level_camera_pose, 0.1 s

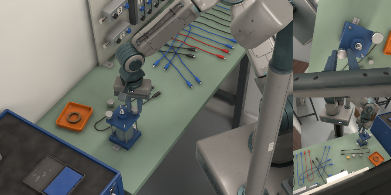R -96 1190 1041, 0 100 0, -98 0 19, 23. Base. Camera 1336, -4 74 67, 100 5 0
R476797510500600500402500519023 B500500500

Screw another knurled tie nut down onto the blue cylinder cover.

R476797510501600500427501568000
